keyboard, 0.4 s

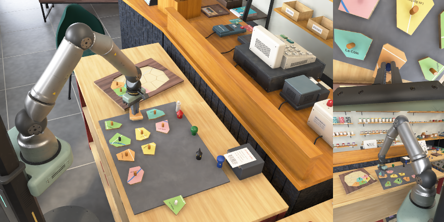R -140 1082 1264, 0 100 0, -69 0 -72, 10. Base. Camera 1134, 1 65 76, 100 -1 0

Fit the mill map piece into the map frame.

> d7 r10 w28 e17 x10
